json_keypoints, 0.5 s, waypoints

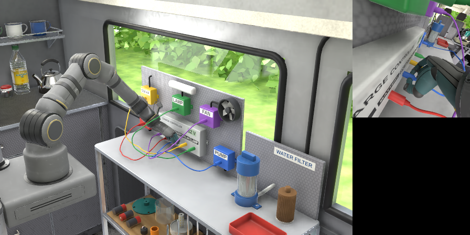R 595 37 54, 47 1 -88, 1 -100 0, 2, tips 14 29 89, 15 49 91, 6 37 54. Base. Camera -295 -1134 747, 57 74 -37, 79 -61 -1
{"arm": {"points": [538.4, 36.4, 159.8, 595.1, 48.2, 54.2, 595.3, 26.5, 54.1], "thumb": [14.1, 28.7, 89.4], "index": [15.3, 48.7, 91.1], "middle": [5.7, 37.3, 53.8]}, "base": [0.0, 0.0, 0.000]}

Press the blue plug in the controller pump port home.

{"arm": {"points": [549.9, 39.0, 161.4, 606.7, 50.0, 55.8, 606.9, 30.0, 55.7], "thumb": [18.1, 50.4, 75.3], "index": [20.3, 27.6, 75.0], "middle": [5.7, 38.3, 52.8]}}
